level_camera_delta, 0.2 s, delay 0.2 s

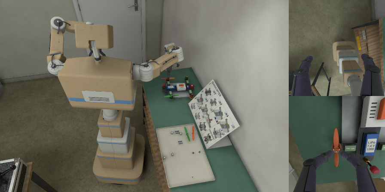R 197 1209 1292, 0 100 0, 0 0 -100, 20, tips 0 -19 146, 0 17 147. L -397 1013 1293, 0 100 0, 100 0 -8, 126, tips 0 75 146, 0 -74 147. Base. Camera 1293, -1 75 66, 100 1 0

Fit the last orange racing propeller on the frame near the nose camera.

R511481455500515500504t500499500i500503500 L500500500500500500500 B500500500
